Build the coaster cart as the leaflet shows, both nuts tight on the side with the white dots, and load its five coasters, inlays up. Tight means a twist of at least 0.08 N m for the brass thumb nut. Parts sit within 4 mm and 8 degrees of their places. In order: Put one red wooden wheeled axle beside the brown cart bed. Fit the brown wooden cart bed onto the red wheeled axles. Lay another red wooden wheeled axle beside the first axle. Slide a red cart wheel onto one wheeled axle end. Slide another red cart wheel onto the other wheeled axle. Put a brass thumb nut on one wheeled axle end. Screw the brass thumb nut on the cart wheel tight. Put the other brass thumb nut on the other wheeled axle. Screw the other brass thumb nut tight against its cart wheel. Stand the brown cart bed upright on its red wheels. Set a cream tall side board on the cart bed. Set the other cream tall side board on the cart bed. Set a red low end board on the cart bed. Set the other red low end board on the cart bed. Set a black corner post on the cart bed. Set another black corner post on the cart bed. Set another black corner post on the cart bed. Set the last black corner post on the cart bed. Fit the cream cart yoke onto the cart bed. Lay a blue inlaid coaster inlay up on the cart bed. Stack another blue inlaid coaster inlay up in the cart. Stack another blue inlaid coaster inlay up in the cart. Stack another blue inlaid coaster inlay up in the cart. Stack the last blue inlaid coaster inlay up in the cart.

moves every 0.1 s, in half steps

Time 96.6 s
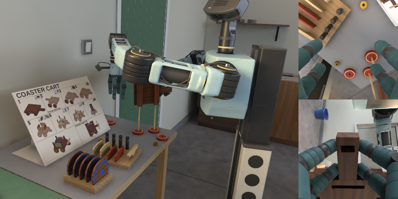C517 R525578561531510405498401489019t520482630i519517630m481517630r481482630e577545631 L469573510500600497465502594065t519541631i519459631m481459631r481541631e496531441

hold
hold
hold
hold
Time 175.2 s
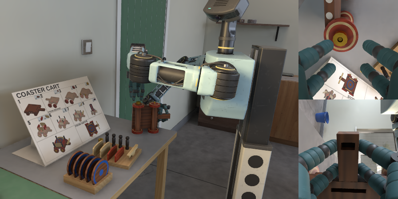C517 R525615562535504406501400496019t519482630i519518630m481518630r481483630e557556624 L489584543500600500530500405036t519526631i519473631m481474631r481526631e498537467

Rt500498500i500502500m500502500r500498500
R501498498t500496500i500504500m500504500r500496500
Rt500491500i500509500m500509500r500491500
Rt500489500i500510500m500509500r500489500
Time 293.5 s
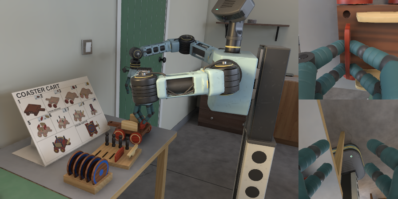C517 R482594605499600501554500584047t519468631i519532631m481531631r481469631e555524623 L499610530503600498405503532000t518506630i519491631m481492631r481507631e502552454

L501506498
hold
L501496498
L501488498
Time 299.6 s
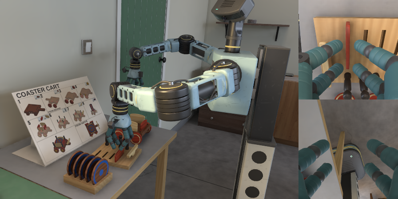C517 R482594604499600501554500584047t519468631i519532631m481531631r481469631e555524623 L478616473500600500404500528013t519515631i519485631m481486631r481514631e522549411

L505542503
L502528501
L503516499
L503506499
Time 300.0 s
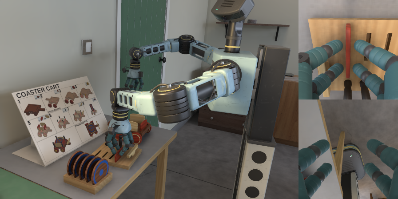C517 R482594604499600501554500584047t519468631i519532631m481531631r481469631e555524623 L478621474500600500404500528013t519515631i519485631m481486631r481514631e522551412

hold
hold
Lt500495500i500504500m500505500r500495500
hold
Lt500495500i500504500m500505500r500495500
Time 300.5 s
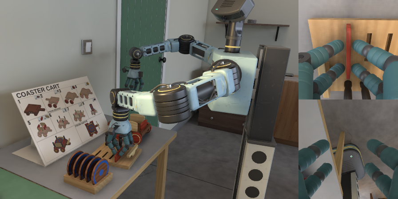C517 R482594604499600501554500584047t519468631i519532631m481531631r481469631e555524623 L478621474500600500404500528008t519512631i519488631m481489631r481511631e522551412

Lt500495500i500504500m500505500r500495500
Lt500495500i500504500m500501500r500499500
Lt500499499i500501500m500502499r500498499
Lt500489494i500517492m500519491r500482491
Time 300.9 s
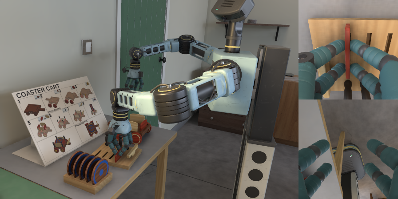C517 R482594604499600501554500584047t519468631i519532631m481531631r481469631e555524623 L478621474500600500404500528003t519508632i519489632m481490632r481510632e522551412

Lt500479487i500532479m500533478r500468479
Lt500473481i500540468m500541467r500460468
Lt500474482i500538469
Lt500475483m500539468
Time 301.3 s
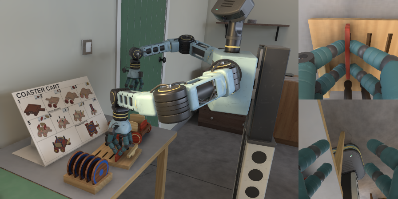C517 R482594604499600501554500584047t519468631i519532631m481531631r481469631e555524623 L478621474500600500404500528000t519506630i519491630m481492631r481507631e522551412

Lt500475484r500462469
Li500538470
hold
L503496499
L503482499
L502464501
L499444504
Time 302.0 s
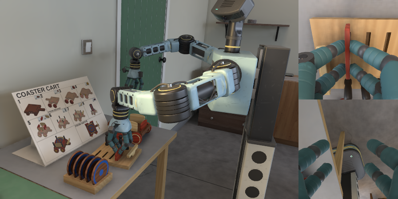C517 R482594604499600501554500584047t519468631i519532631m481531631r481469631e555524623 L478619474500600500404500528000t519506630i519491630m481492631r481507631e522550412

L497428512e492478504
L491414532e477474521
L483408554
L477414578
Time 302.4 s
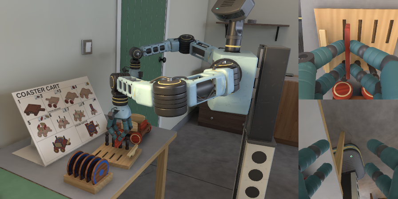C517 R482594604499600501554499584047t519468631i519532631m481531631r481469631e555524623 L477605478500600500404500528000t519506630i519491630m481492631r481507630e519546414

L470426595
L470444610
L470458617500502500500
L474472622
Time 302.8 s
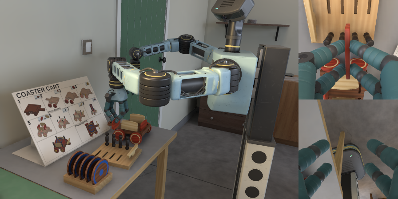C517 R482594604499600501554500584047t519468631i519532631m481531631r481469631e555524623 L471594496501600499404501529000t519506630i519491630m481492631r481507630e508544429

L477484624
L483494626
L491502626
L503514625
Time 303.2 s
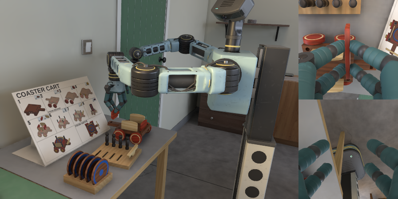C517 R482594604499600501554500584047t519468631i519532631m481531631r481469631e555524623 L467593517501600499404501529000t519506630i519491630m481492631r481507630e502543450

L516526616
L532546593502502504500
L542560567t500476485i500538469
L537566534
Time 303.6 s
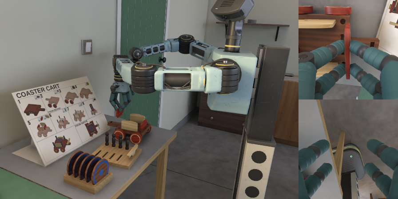C517 R482594605499600501554500584047t519468631i519532631m481531631r481469631e555524623 L470598534501600499405501530000t519506630i519491630m481492631r481507630e501546464

L527564513
L513542502
hold
hold
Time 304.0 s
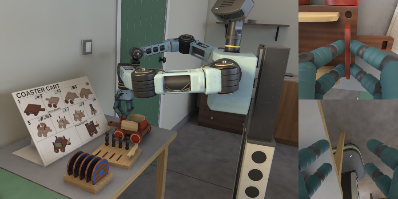C517 R482594604499600501554500584047t519468631i519532631m481531631r481469631e555524623 L474607537500600500405500530000t519506630i519491630m481492631r481507630e501550465

hold
hold
L501500498
L501502498501500498500
L503506499499502494500
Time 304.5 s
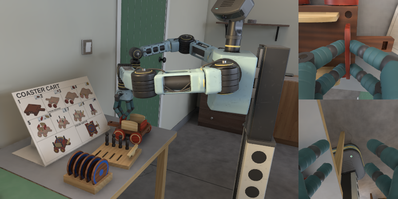C517 R482594605499600501554500584047t519468631i519532631m481531631r481469631e555524623 L474608537500600500405500530000t519506630i519491630m481492631r481507630e501550465

L506512502498504492500
L504514501
L503514499
L503508499500502500500
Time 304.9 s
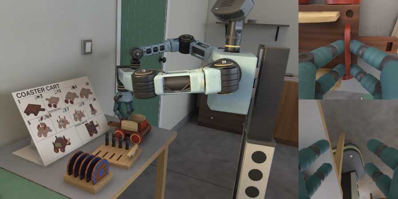C517 R482594605499600501554500584047t519468631i519532631m481531631r481469631e555524623 L475610537504600499405504532000t519506630i519491630m481492631r481507630e502551467

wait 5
L502500497
Lt499477486i500539468m500540467
hold
hold
L502504497
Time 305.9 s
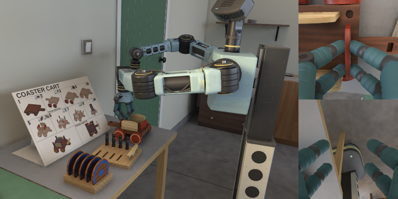C517 R482594605499600501554500584047t519468631i519532631m481531631r481469631e555524623 L475611537503600499405503532000t518507630i519491630m481492631r481507630e502551467

L502506497t500482490i500531478m500532477r500469478
L502506497t500494497i500512494m500512494r500488494
Lt500501500i500499500m500499500r500501500
Lt500503500i500497500m500497500r500503500
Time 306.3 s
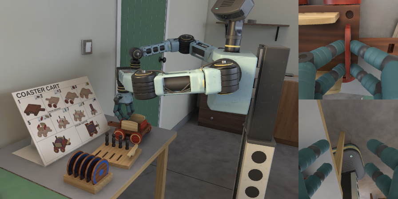C517 R482594605499600501554500584047t519468631i519532631m481531631r481469631e555524623 L475612537503600499405503532001t518508630i519491630m481491631r481508631e502552466

Lt500504500i500496500m500496500r500504500
hold
hold
Lt500502500m500497500r500503500
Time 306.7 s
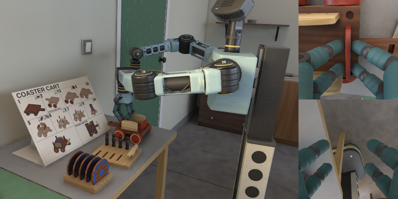C517 R482594605499600501554500584047t519468631i519532631m481531631r481469631e555524623 L475612537503600499405504532009t518512630i519487631m481487631r481512631e502552466

Lt500502501i500499500
Lt500502501
Lt500502501i500499500
Lr500501500
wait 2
L503474499
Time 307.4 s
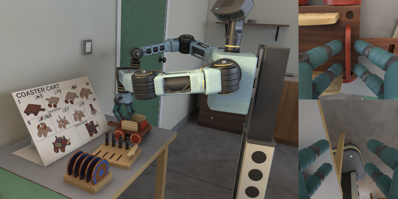C517 R482594605499600501554500584047t519468631i519532631m481531631r481469631e555524623 L475612537503600499405503532013t518515631i519485631m481485631r481515631e502552466

L501450496500498500500
L494442487500488500500
L490452472500476500500
L482468459500464500500
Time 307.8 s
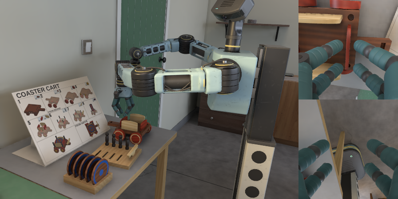C517 R482594605499600501554500584047t519468631i519532631m481531631r481469631e555524623 L474604536503600499404503527013t518515631i519485631m481485631r481515631e501548464

L478480450500458500500t500501500i500499500m500499500r500501500
L476488446500454500500
L474494442499452502500t500502500i500498500m500498500r500502500
L474496442499452502500
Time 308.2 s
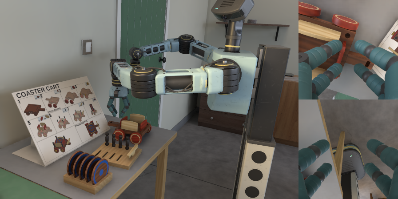C517 R482594604499600501554500584047t519468631i519532631m481531631r481469631e555524623 L469601525503600500400503497016t518516631i519484631m481484631r481516631e501547457

L472500441499452502500t500502500i500497500m500498500r500502500
L474502442499452502500
L474504442499452502500t500502500i500497500m500498500r500502500
L474506442499452502500t500502500
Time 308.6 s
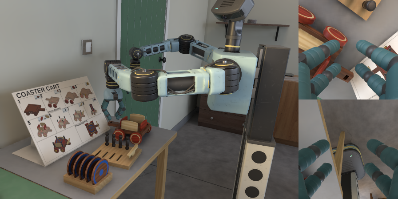C517 R482594604499600501554500584047t519468631i519532631m481531631r481469631e555524623 L464602516502600501405502468020t518518631i519481631m481482631r481518631e502548450

L474508442499452502500t500502500m500498500r500502500
L474510445499452502500e506494470
L475514447499452502500t500501500e507496471
L478518454499456502500e506504480
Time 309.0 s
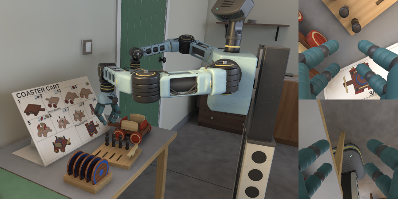C517 R482594604499600501554500584047t519468631i519532631m481531631r481469631e555524623 L459604506501600501418501442023t518520631i519480631m481480631r481520631e503547443

L485524461499462502500e504512486
L491518474499474502500
L496510488
hold
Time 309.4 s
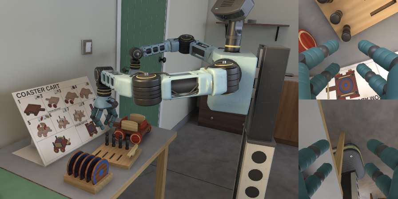C517 R482594604499600501554500584047t519468631i519532631m481531631r481469631e555524623 L457607502500600500428500431023t518520631i519480631m481480631r481520631e504549441

hold
hold
hold
L505520503
L506542506
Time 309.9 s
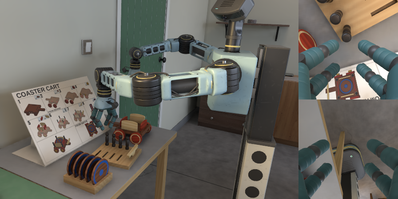C517 R482594604499600501554500584047t519468631i519532631m481531631r481469631e555524623 L457607502500600500428500431023t518520631i519480631m481480631r481520631e504549441

L506556506
L505552503500500500500
L503536499
L503520499
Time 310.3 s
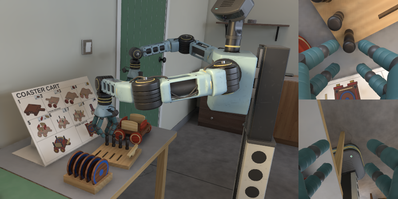C517 R482594604499600501554500584047t519468631i519532631m481531631r481469631e555524623 L458617503500600500428500431023t518520631i519480631m481480631r481520631e504553442

hold
hold
hold
Lt500495500i500504500m500506500r500495500
hold
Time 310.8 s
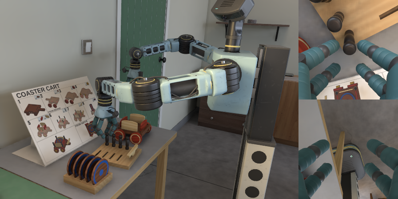C517 R482594604499600501554500584047t519468631i519532631m481531631r481469631e555524623 L458618503500600500428500431020t518518631i519482631m481483631r481518631e504553442

Lt500495500i500504500r500495500
Lt500495500i500504500m500506500r500495500
Lt500495500i500504500m500505500r500495500
Lt500495500i500504500r500495500
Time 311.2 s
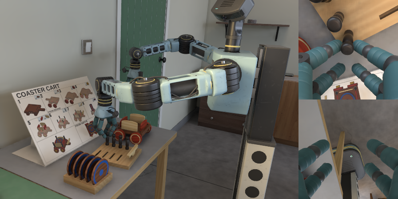C517 R482594604499600501554500584047t519468631i519532631m481531631r481469631e555524623 L458617503500600500428500431011t518512632i519485631m481489631r481512631e504553442

Lt500495498i500507498m500507497r500493498
Lt500485492i500522489m500521488r500480489
Lt500478487i500533479m500531479r500470480
Lt500482490i500529483m500523485r500477485
Lt500483491r500478486
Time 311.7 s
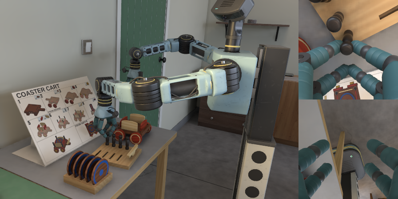C517 R482594604499600501554500584047t519468631i519532631m481531631r481469631e555524623 L458618503500600500428500431006t518509630i519487630m481496628r481506628e504553442

Lt500482491i500529483m500523486r500477486
Li500530482m500524485r500477485
hold
L503490499
L503476499
L506460506500504500500
L512448522500510500500
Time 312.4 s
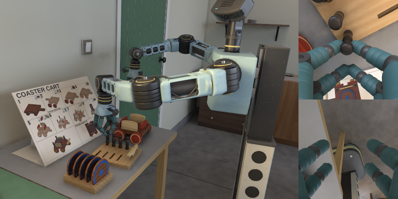C517 R482594604499600501554500584047t519468631i519532631m481531631r481469631e555524623 L458615503500600500428500431006t518510630i519487630m481496628r481506629e504552442

L519444547500518500500t500483491i500529483m500523486r500478486
L532444572500524500500
L538450590500530500500
L541458597500532500500
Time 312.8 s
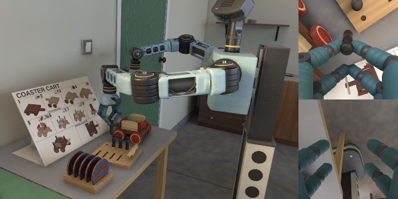C517 R482594604499600501554500584047t519468631i519532631m481531631r481469631e555524623 L461606512500600500421500439006t518510630i519487630m481496629r481506629e502549448

L538472590500528500500
L533488573500524500500
L523500549500516500500
hold
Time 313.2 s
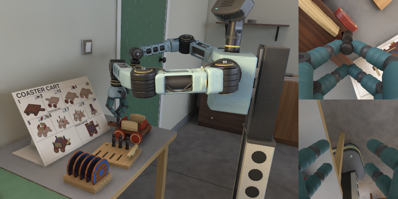C517 R482594605499600501554500584047t519468631i519532631m481531631r481469631e555524623 L468602528500600499411500454006t518510630i519487630m481496629r481506629e501548458

hold
L503500499
hold
hold
L503510499503500499500
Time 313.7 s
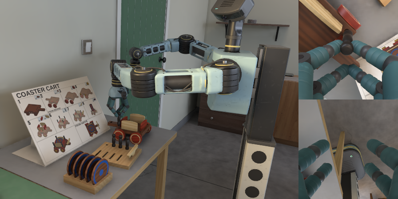C517 R482594604499600501554500584047t519468631i519532631m481531631r481469631e555524623 L468602529500600500411500455006t518510630i519487630m481496629r481506629e501548459

L503520502504500498500
L503524502
L502518501
L501510498t500484492m500522486
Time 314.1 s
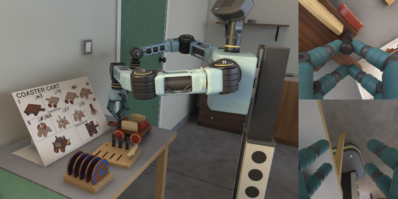C517 R482594604499600501554500584047t519468631i519532631m481531631r481469631e555524623 L468606529501600501411501455006t518510630i519487630m481496629r481506629e501550459

hold
hold
hold
L503504499
L503508499t500488494i500523488m500517490r500483490
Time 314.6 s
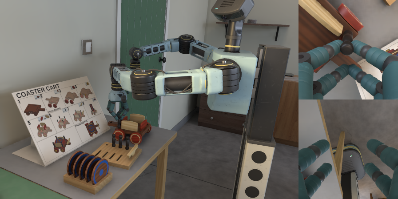C517 R482594604499600501554500584047t519468631i519532631m481531631r481469631e555524623 L468607529501600501411501455006t518510630i519487630m481496629r481506629e501550459

L503508499t500496498i500508497m500506497r500494497
Lt500501500i500499500m500499500r500501500
Lt500503500i500497500m500497500r500503500
Lt500504500i500495500m500495500r500504500
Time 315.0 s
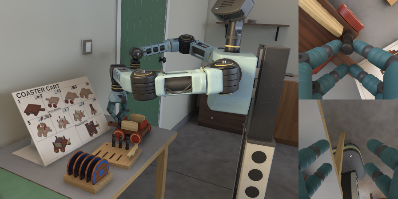C517 R482594604499600501554500584047t519468631i519532631m481531631r481469631e555524623 L468608529501600501411501455012t518513630i519485631m481493629r481509629e501550459

Lt500508500i500492500m500489501r500509501
Lt500508501m500489502r500509502
Lt500505501i500498501m500491502r500508502
Lr500505501
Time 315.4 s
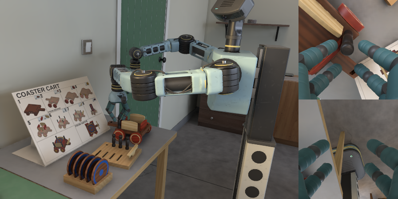C517 R482594604499600501554500584047t519468631i519532631m481531631r481469631e555524623 L468608529501600501411501455025t518520631i519479631m481482631r481518631e501550459

Li500501500m500497500
Lm500498500r500502500
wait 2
L501474498
L502450494
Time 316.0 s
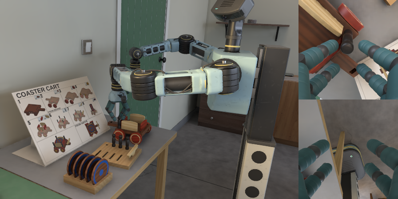C517 R482594605499600501554500584047t519468631i519532631m481531631r481469631e555524623 L468606529501600501411501455024t518521631i519480631m481480631r481520631e501550459

L500436471500494500500
L497442443499486502500
L492458408499476502500
L488478384498470499500
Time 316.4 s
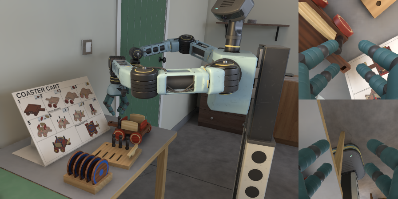C517 R482594605499600501554500584047t519468631i519532631m481531631r481469631e555524623 L467597519499600501415500447024t518521631i519480631m481480631r481520631e501546452

L488508377498468499500
L489534387498470499500
L494554419498474499500
L498558453498482499500
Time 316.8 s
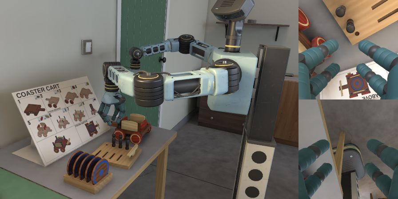C517 R482594604499600501554500584047t519468631i519532631m481531631r481469631e555524623 L465603502500600501425501433024t518521631i519480631m481480631r481520631e505548436

L502542479498490499500
L502522494
hold
hold
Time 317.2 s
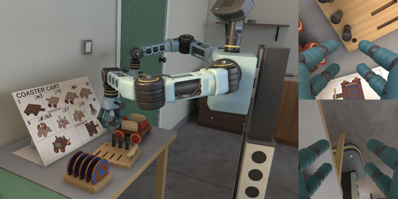C517 R482594604499600501554500584047t519468631i519532631m481531631r481469631e555524623 L465607500500600500427500431024t518521631i519480631m481480631r481520631e506550435

hold
L503520502
L505542503e497508508
L505556503e499514509
L503552502
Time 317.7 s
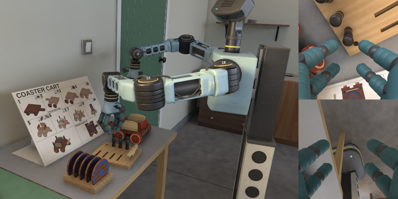C517 R482594604499600501554500584047t519468631i519532631m481531631r481469631e555524623 L465613501500600500427500431024t518521631i519480631m481480631r481520631e506551436

L503536499
L503520499
hold
L501500498499498502500
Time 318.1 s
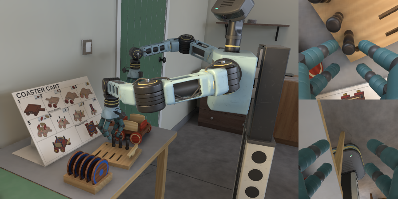C517 R482594604499600501554500584047t519468631i519532631m481531631r481469631e555524623 L466617501500600500427500431024t518521631i519480631m481480631r481520631e506553436

hold
Lt500495500i500505500m500504500r500496500
L503498499500500500500
Lt500495500m500504500r500496500
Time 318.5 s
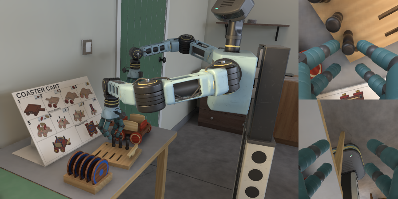C517 R482594604499600501554500584047t519468631i519532631m481531631r481469631e555524623 L465617501500600500428500431018t518517631i519483631m481483631r481517631e506553436

Lt500495500i500505500m500504500r500496500
Lt500495500i500505500m500504500r500496500
Lt500495500i500505500m500504500r500496500
Lt500499500i500499500m500504500r500496500
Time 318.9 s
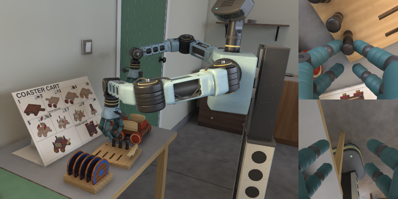C517 R482594604499600501554500584047t519468631i519532631m481531631r481469631e555524623 L466617501500600500428500431010t518513632i519486631m481487631r481513631e506553436

Lt500494498i500508497m500506498r500494498
Lt500484492i500524488m500520489r500480489
Lt500477487i500535478m500530480r500470480
Lt500479488i500533480m500524484r500476484
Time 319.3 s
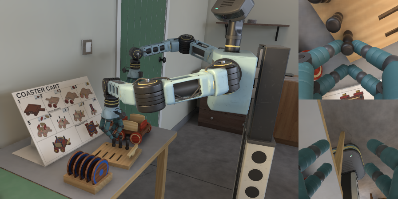C517 R482594604499600501554500584047t519468631i519532631m481531631r481469631e555524623 L466617501500600500428500431007t518510631i519487631m481494628r481506628e506553436

Lt500480489i500532481m500522486r500478486
Li500531481
Li500532481
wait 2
L502482501
L502464501
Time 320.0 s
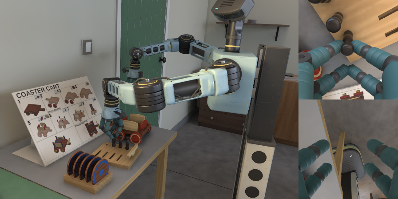C517 R482594604499600501554500584047t519468631i519532631m481531631r481469631e555524623 L466617501500600500428500431006t518510630i519488631m481495628r481505628e506553436

L501442513500502500500
L502428526500504500500
L502414547500508500500
L503404564500510500500
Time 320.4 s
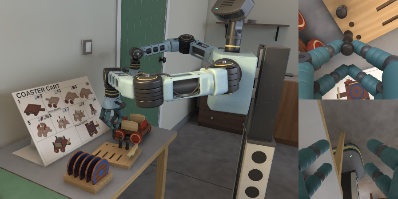C517 R482594604499600501554500584047t519468631i519532631m481531631r481469631e555524623 L465606504500600500426500432006t518510630i519488631m481495628r481505628e505549439

L504400577500512500500
L508400582500514500500
L513402585500514500500
L517404586500514500500
